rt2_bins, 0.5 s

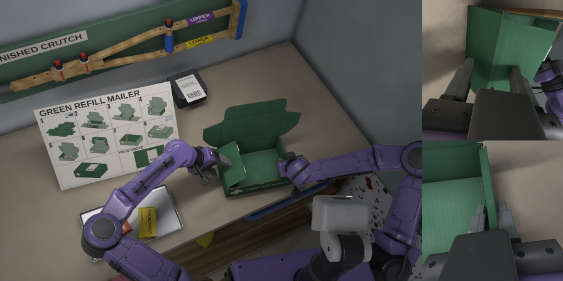R 511 -143 830, 62 -9 -78, 5 -99 16, 20. L 496 98 882, 4 -70 -72, 4 -71 70, 59. Base. Camera -110 333 2110, 50 -15 -85, -19 -98 7

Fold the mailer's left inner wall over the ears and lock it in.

0 128 128 128 128 128 128 207 130 117 116 198 118 132 95 128 128 128
